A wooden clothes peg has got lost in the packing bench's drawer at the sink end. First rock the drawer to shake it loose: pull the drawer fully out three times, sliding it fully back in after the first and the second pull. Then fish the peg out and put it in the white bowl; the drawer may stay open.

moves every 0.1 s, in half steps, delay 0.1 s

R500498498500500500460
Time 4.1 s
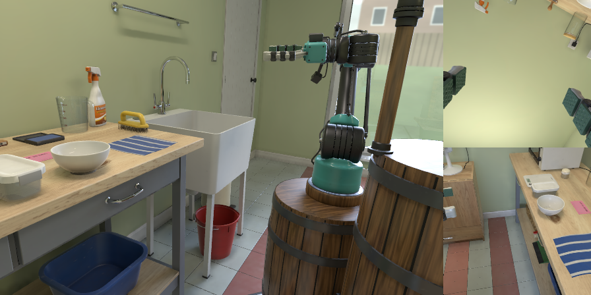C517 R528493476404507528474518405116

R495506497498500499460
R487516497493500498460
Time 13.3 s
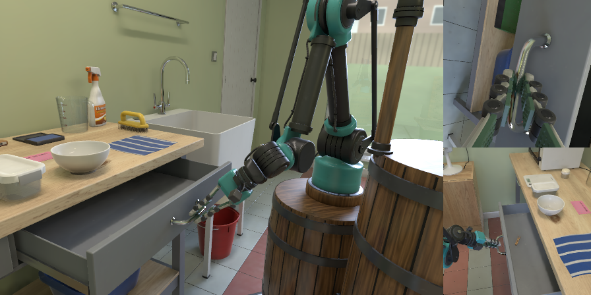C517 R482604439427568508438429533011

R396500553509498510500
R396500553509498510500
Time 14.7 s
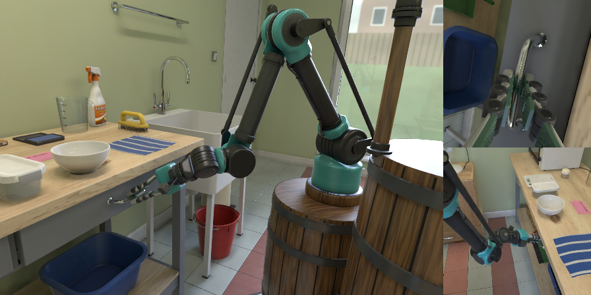C517 R435604463416553514451417526010

R606498446497498486500
R606498446496498484500
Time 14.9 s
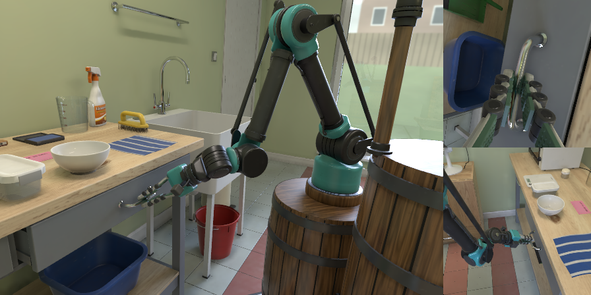C517 R446604458418556512449419528010

R604498447497498486500
R604498447497498486500
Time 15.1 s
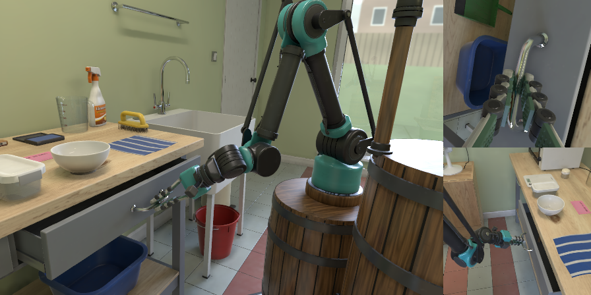C517 R457604452420560511445422530011

R604498447497496486500
R604498447496496484500
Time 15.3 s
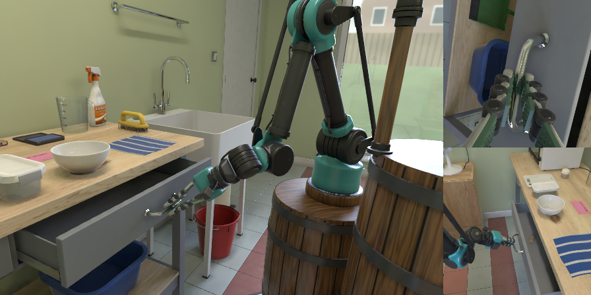C517 R465604448422562510444423531011

R604500447498498486500
R602500447498498486500
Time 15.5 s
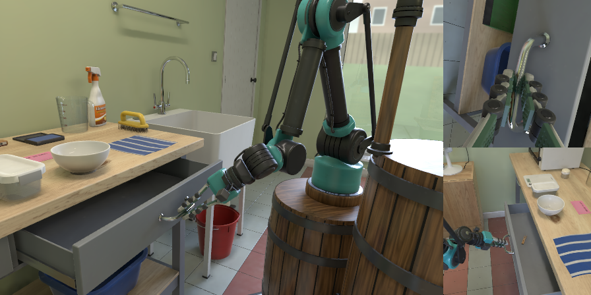C517 R479604441425566508440427533011

R602500447496496484500
R603500449496496484500
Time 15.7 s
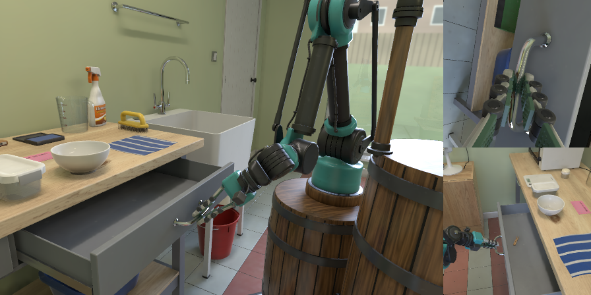C517 R489604436428568508437430534011

R601500450497496486500
R592500454497496488500
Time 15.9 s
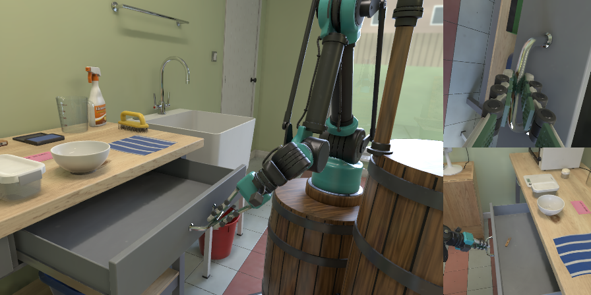C517 R500604430431572506434434535011

R579500461497496488500
R557500473499496490500
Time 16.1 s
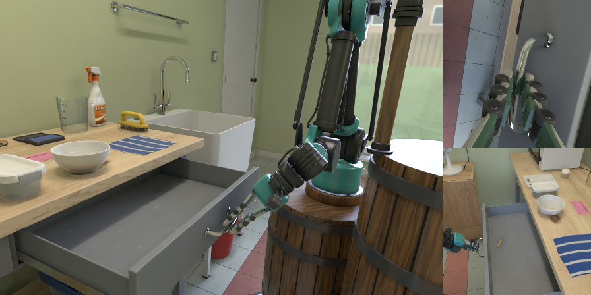C517 R508604427432573505433436536011

R535500483
R517500494
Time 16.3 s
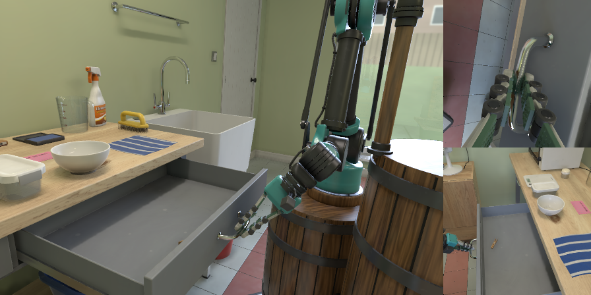C517 R517604422435576503431438537011

hold
hold
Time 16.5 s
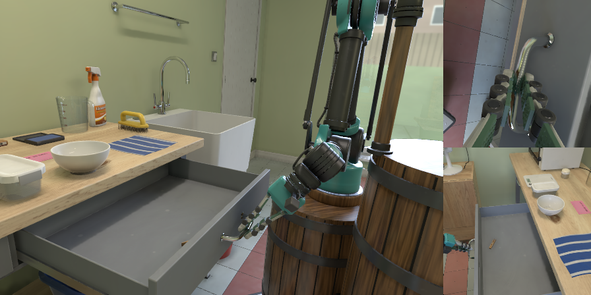C517 R518604422435576503430438537011

R495500503
R478500512503498497500
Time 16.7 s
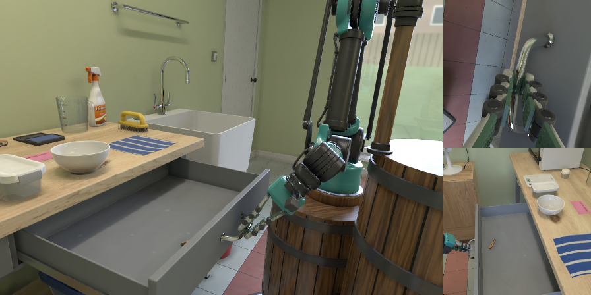C517 R518604422435576503430438537011

R447500528504498501500
R420500541508498506500
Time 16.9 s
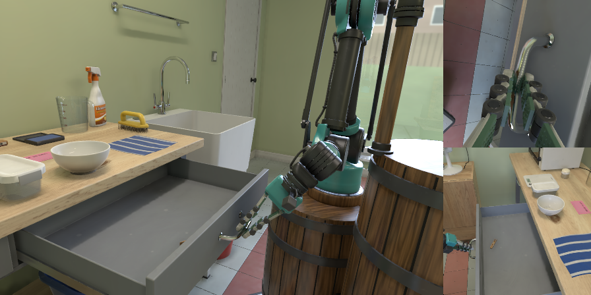C517 R515604423435576503430439537011

R403500549509498510500
R398500553509498510500
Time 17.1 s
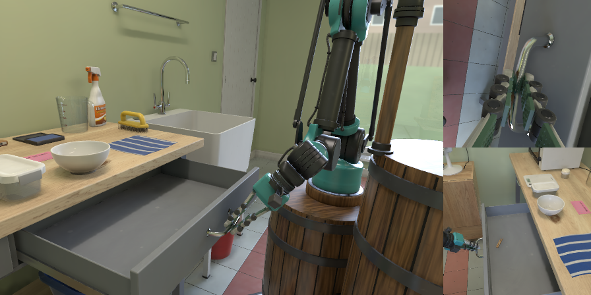C517 R506604427433574504432436536011

R394500554507498511500
R394500554507498513500
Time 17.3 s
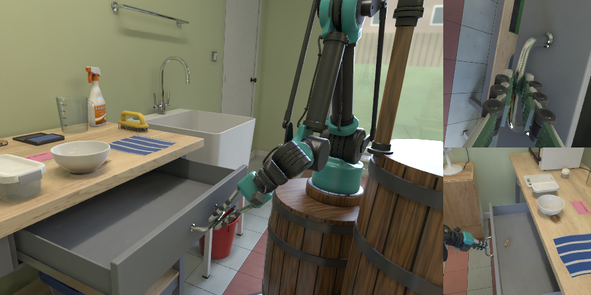C517 R496604433431572506434433535011

R396500553509498512500
R396500553509498512500
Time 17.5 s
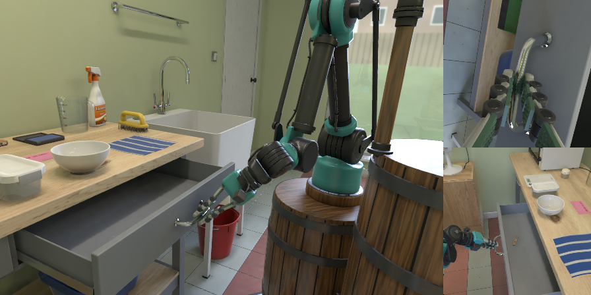C517 R485604438428569507437430534011

R394500554509498510500
R394500554509498510500
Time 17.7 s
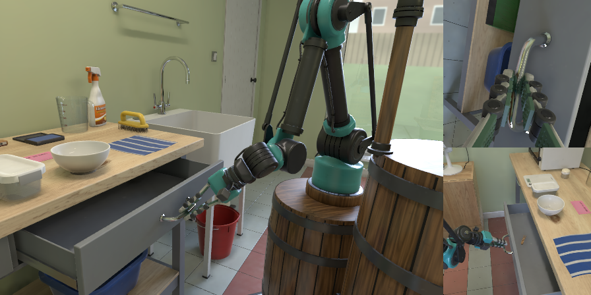C517 R474604444425566509440427532011

R395500551509498512500
R395500551509496512500
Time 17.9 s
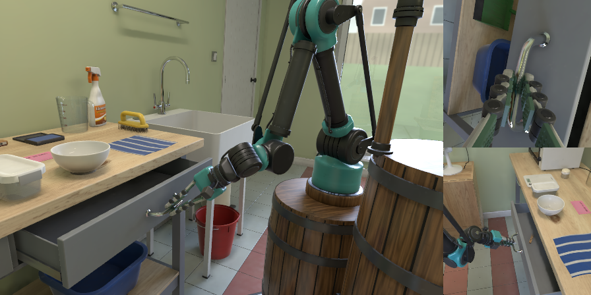C517 R466604448423564510442425531011

R393500552509496510500
R395498551509498510500
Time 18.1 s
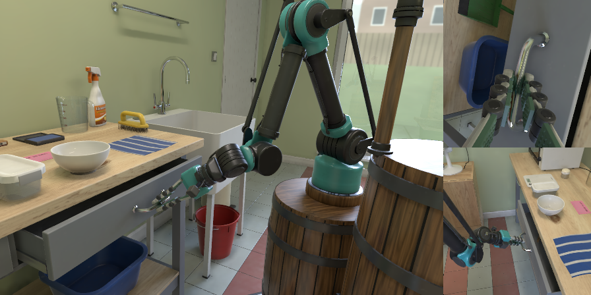C517 R455604453421560511445422529011

R405498547507498511500
R417498540506496509500
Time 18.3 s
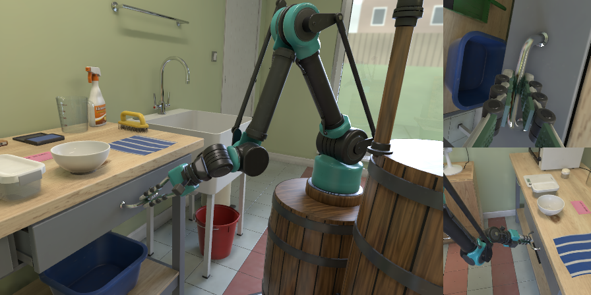C517 R442604460418556513448419528011

R441498527506496507500
R465498515
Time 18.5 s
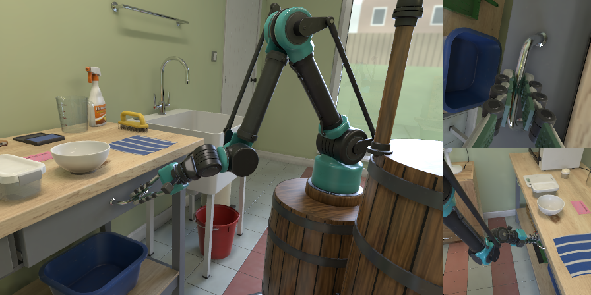C517 R434604464417554513450417526010

R496498499
R523498486501496498500
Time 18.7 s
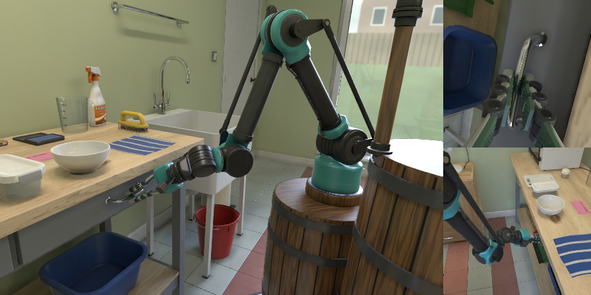C517 R432605465416553514452416526010

R554498470499496494500
R584498456498496490500
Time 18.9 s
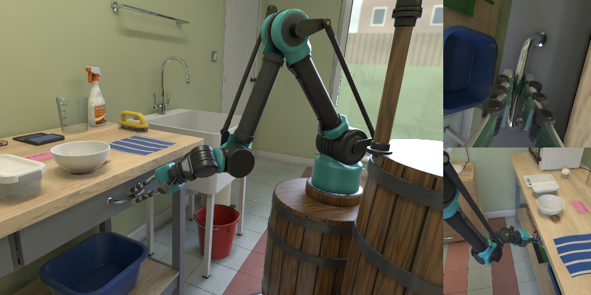C517 R434605464416553514451417526010

R602498445497496488500
R602498445497498488500
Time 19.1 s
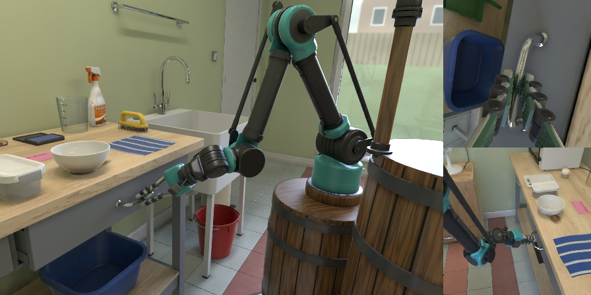C517 R444604459418556512449418527010

R602498445497498486500
R602498445497498486500
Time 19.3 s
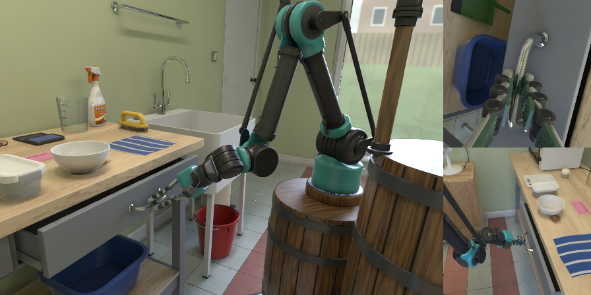C517 R455604454420558511446421529011

R602498445497498486500
R602498445497496486500
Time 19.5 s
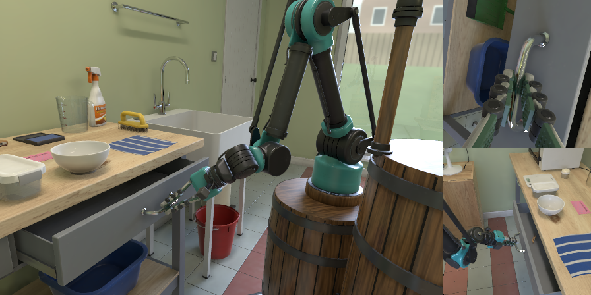C517 R465604448422562510443423531011

R602498445497496486500
R602498445497496486500
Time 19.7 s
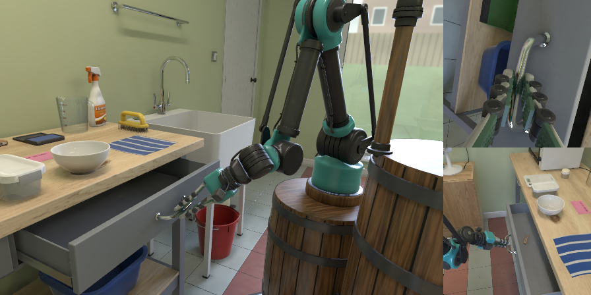C517 R473604444424564509441426531011

R602498445496498484500
R602498447494498485500
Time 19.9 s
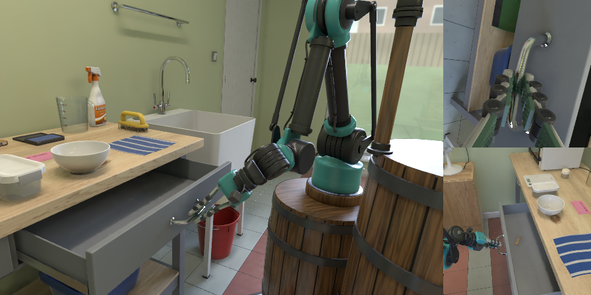C517 R487604437427568508438429533011

R604498445495496487500
R602498447497496486500
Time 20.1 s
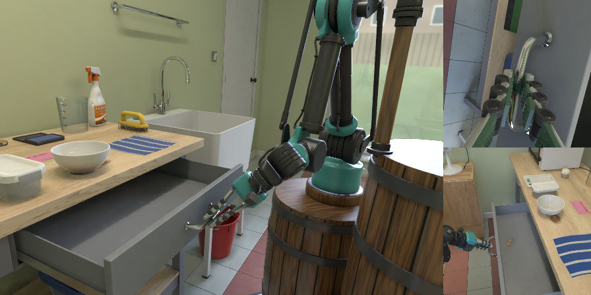C517 R497604432430571506435433535011

R591498452497496488500
R578500459497496488500
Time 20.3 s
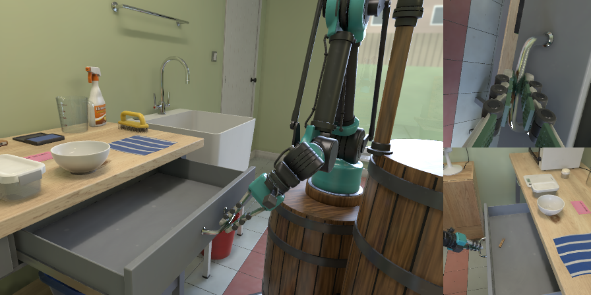C517 R505604428432573505433435536011

R557500471
R534500481500496494500
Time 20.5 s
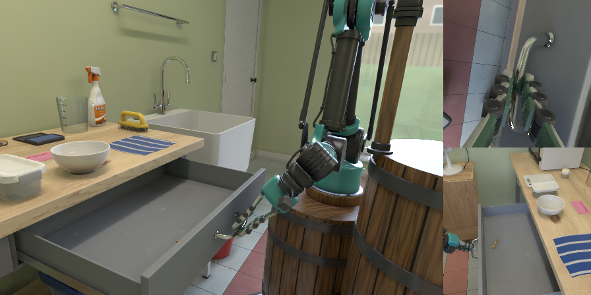C517 R516604423435576504431438537011

R515500492
R507500496
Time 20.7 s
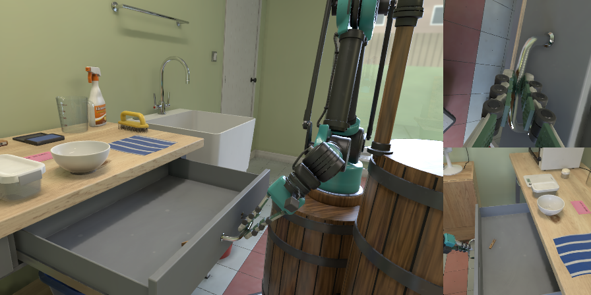C517 R518604422435576503430438537011

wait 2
R502498500500500500500
hold
